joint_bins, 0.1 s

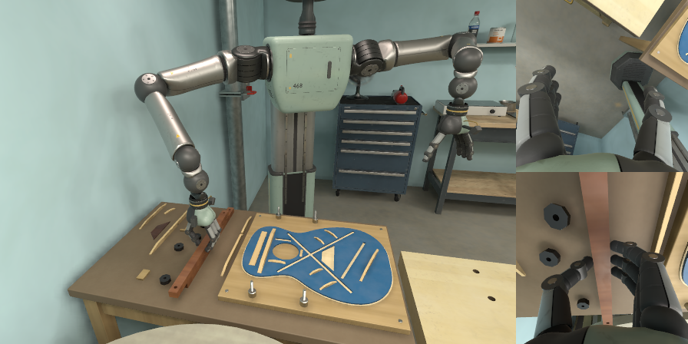R joints 69 74 -109 103 -52 -14 49, 371 -444 44, -1 0 -100, 41 91 -1, 24, tips 0 -22 144, 23 20 147, 0 20 147, -23 20 146. L joints 133 81 -137 126 -84 3 -137, 371 413 276, -1 1 -100, 0 -100 -1, 126, tips 0 76 145, 23 -74 147, 0 -74 147, -23 -74 147. Torso joints 929. Base. Camera 1226 -391 670, -90 15 -41, 17 98 -3

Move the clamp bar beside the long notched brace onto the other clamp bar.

128 128 128 128 128 128 128 60 128 127 128 128 129 128 128 129 128 128 129 128 128 128 128 128 128 128 128 255 128 128 128 128 128 128 128 128 128 128 128 128 128 128 128 128
